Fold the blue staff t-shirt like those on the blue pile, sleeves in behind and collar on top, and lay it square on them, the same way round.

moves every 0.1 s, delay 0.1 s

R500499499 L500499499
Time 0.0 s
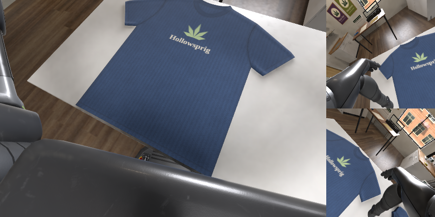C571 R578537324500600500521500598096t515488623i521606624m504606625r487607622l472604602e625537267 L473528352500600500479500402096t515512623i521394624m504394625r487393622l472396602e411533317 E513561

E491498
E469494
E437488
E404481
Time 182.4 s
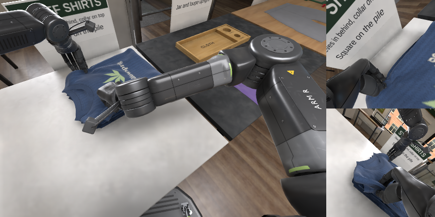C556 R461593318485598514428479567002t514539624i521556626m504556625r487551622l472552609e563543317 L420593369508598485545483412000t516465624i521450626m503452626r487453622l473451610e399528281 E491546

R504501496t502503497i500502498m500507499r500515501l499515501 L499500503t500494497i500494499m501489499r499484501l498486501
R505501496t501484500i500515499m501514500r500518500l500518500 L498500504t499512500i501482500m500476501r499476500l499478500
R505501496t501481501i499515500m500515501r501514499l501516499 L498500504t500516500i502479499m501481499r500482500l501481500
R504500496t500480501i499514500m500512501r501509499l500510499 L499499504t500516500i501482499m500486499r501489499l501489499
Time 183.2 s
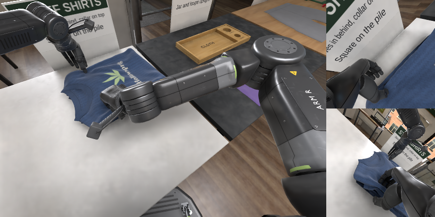C556 R464593315485598514428479567040t515520624i521577625m504575625r488573622l473575610e565544317 L418594372508598484545482412041t515483624i521427625m504427625r487427622l472426609e401530282 E491546

Ri500496500 Lt500500501
Ri500497500 Lt500498501
R501499499m500498500 Lt500496500
L500499499t500495500
Lt500495500
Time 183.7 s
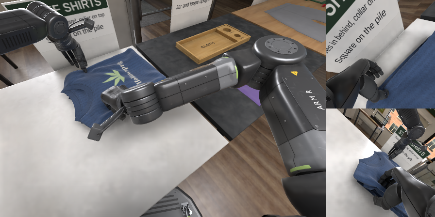C556 R465593314485598514428479567037t515521624i521573625m504573625r488573622l473575610e565544317 L418594373508598484545482412042t515484625i521427625m504427625r487427622l472425609e402530283 E491546

Lt500495500
Ri501500500
Lt500496500
Lt500496500
hold
Ri500499500 Lt500496499
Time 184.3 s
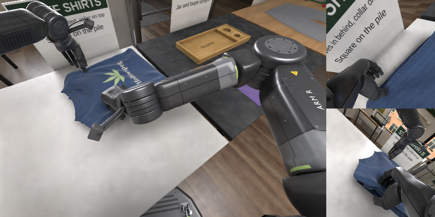C556 R465593314485598514428479567036t515521624i521572625m504572625r488573622l473575610e565544317 L418594373508598484545482412036t515479625i521427625m504427625r487427622l472425609e402530283 E491546

hold
Ri500499501m500500501
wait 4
R501496499i499499499m500500499 L501495500t500498500
R502492498 L500492500
R502488498i500500499 L500488500
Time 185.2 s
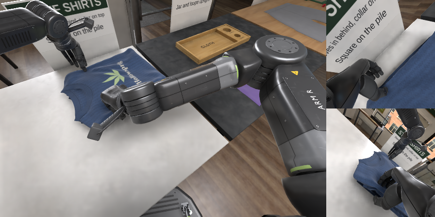C556 R465592314485598514428479567036t515521624i521571626m504572625r488573622l473575610e565543317 L418593373508598484545483412035t515478624i521427625m504427625r487427622l472425609e402530283 E491546

R502486498 L500485500t500501500
R502485498e500488499 L501485500t500502500
R502487498 L501487500
R501489499 L500489500
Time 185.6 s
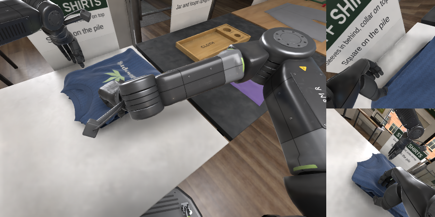C556 R466587313485598514428479567036t515521624i521572625m504572625r488573622l473575610e566540317 L417588373508598485545483412035t515478624i521427625m504427625r487427622l472425609e402528283 E491546

R501493499 L500491500
R501496499
hold
hold
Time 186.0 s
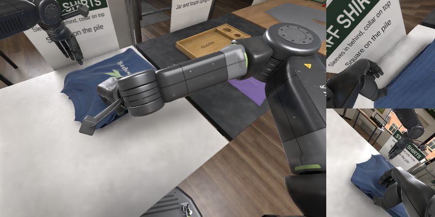C556 R466584313485598514428479567036t515521624i521572625m504572625r488573622l473575610e566537317 L417585374508598485545483412036t515478624i521427625m504427625r487427622l472425609e402527283 E491546

R505489499t500497500i500504500m500504500r500503500l500504500 L499490497t500503500i500497500m500497500r500497500l500497500
R510480498t500491500i500510500m500509500r500509500l500509500 L497480494t500509500i500492500m500492500r500491500l500493500e499488496
R515473498t500486500i500514500m500514500r500514500l500514499 L493472490t500514500i500487500m500487500r500486500l500486500
R520472498500501500500t500483500i500516500m500516500r500516500l500515498 L490471487t500517500i500484500m500484500r500484500l501487499
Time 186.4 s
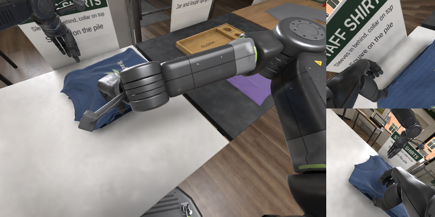C556 R468579313485598514428479567048t515515624i521579625m504578625r488579622l473582610e568535316 L416579372508599485545483412047t515484624i521422625m504422625r487421622l472420609e402524281 E491546

R523478499500504500500t500483500i500516500m500517500r500517499l499514496e521486494 L489478485501500501500t500518500i500483500m500483500r500484500l501488497
R526487500499507499500t500483499i500517500m500517500r500516499l499513495e520489494 L488486483502500501500t500518499i500484500m500482500r500483500l500487495
R527491502499509499500t500486498i500513499m500514500r500514500l499510495e519492494 L488490480502500501500t500515499i500489500m500485500r500485500l499488495
R528492504500509500500i500507499e521494493 L487491478502500501500i500492499l499492496
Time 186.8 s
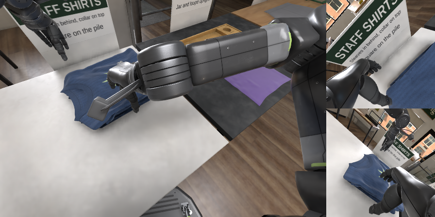C556 R479571313486598515434480572092t515494624i521602625m504600625r488601621l472600605e576529314 L411571366507599487545485412092t515507624i521399626m504400626r487399622l473401605e396520275 E491546

R530493504500509500500m500504500r500504500l500504498 L487491477502500501500
R533493505499509499500t500499500 L486492475502500501500t500501500l500498499
R534493507499509499500 L486492473502500501500
R534494508500509500500 L487493471502500501500
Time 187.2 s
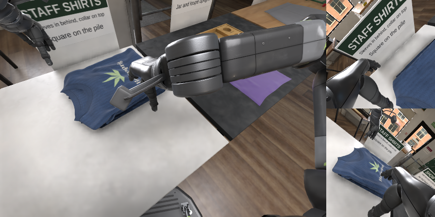C556 R492568316489598516444481581096t515488623i521605624m504606625r487607622l472604602e587527310 L404568355505599490545489411096t515512623i521394624m504394625r487393622l472396602e387518264 E491546

R536495509500509500500 L486494469501500501500
R538495510499509499500e531500483 L485495468501500501500
R540496511499509499500e532500480 L485495466502500501500e482506467
R542496513500510499500 L484495464502500501500e483507465
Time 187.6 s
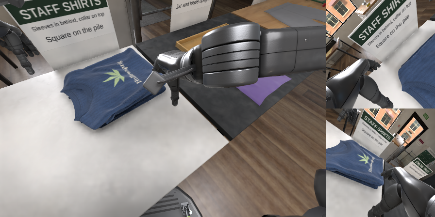C556 R508566321491598516456481588096t515488623i521605624m504606625r487607622l472605602e600527304 L398566342504600493545492411096t515512623i521394624m504394625r487393622l472396602e378520251 E491546

R543496514500510499500 L484495462502500501500e484510463
R545497515500509500500 L484497460501500501500
R547498517500509500500 L483498457501500501500
R548498517499509499500 L483497457502500501500
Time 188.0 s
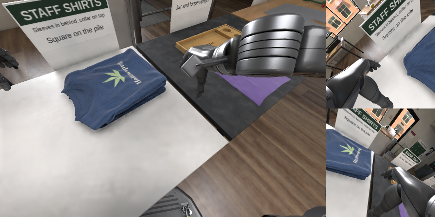C556 R527565328494598517469482593096t515488623i521605624m504606625r487607622l472605602e615531294 L390566326502600497546496411096t515512623i521394624m504394625r487393622l472396602e371525235 E491546

R546498517499508499500 L483498458502500501500
R541499515500507500500 L485498462501500501500
R533499513500506500500 L488499469500500501500
R525499509500505499500 L492499478500500501500
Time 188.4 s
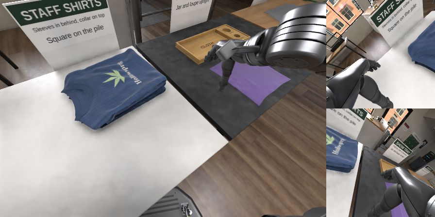C556 R546565336496599517480483596096t515488623i521605624m504606625r487607622l472605602e627536281 L383565308501600500546500411096t515512623i521394624m504394625r487393622l472396602e367537217 E491546

R513499505 L496499489
hold
hold
hold
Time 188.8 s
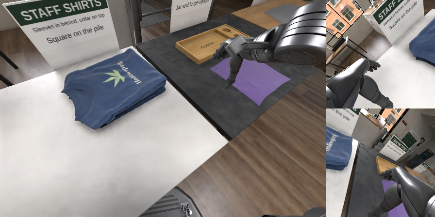C556 R550565338497599517483483597096t515488623i521605624m504606625r487607622l472605602e629537278 L381565304500600500546500411096t515512623i521394624m504394625r487393622l472396602e367542212 E491546

R501500499
hold
hold
hold
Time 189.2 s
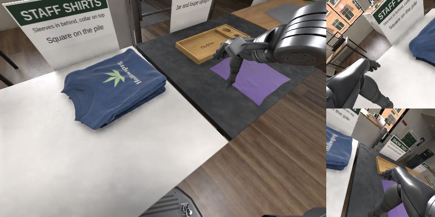C556 R550565338497599517483483597096t515488623i521605624m504606625r487607622l472605602e629537278 L381565304500600500546500411096t515512623i521394624m504394625r487393622l472396602e367542212 E491546

hold
hold
hold
hold
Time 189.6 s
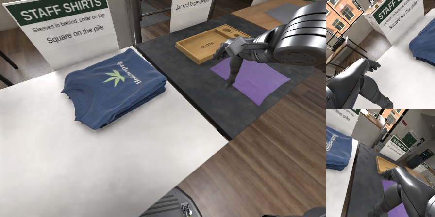C556 R550565338497599517483483597096t515488623i521605624m504606625r487607622l472605602e629537278 L381565304500600500546500411096t515512623i521394624m504394625r487393622l472396602e367542212 E491546

hold
hold
